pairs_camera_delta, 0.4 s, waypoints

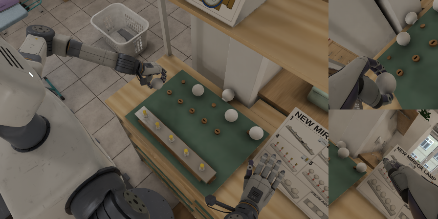R 305 244 855, 37 11 92, 45 -89 -8, 30, tips 55 104 75, 27 143 97, 4 153 102, -17 145 97, -40 123 85. L -35 -123 1167, 12 51 85, -83 53 -20, 47, tips 15 -16 124, 24 -78 126, 6 -77 125, -10 -42 56, -22 -42 51. Base. Camera 1022, -12 -51 -85

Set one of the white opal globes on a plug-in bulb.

R: position x=+0 y=+0 z=+0 rotation rx=-0.1 ry=+0.0 rz=+0.0 thumb thumb_x=+0 thumb_y=+0 thumb_z=+0 index index_x=+0 index_y=-1 index_z=+1 middle middle_x=+0 middle_y=+0 middle_z=+0 ring ring_x=+0 ring_y=+0 ring_z=+0 little little_x=+0 little_y=+0 little_z=+0 | L: position x=-55 y=+101 z=-96 rotation rx=-1.2 ry=-4.2 rz=-6.9 grip=-15 thumb thumb_x=+1 thumb_y=-16 thumb_z=-2 index index_x=-1 index_y=+9 index_z=-1 middle middle_x=+0 middle_y=+8 middle_z=-1 ring ring_x=+0 ring_y=+0 ring_z=+1 little little_x=+0 little_y=+0 little_z=+0 | base forward=+0 left=+0 turn_left=+0.0
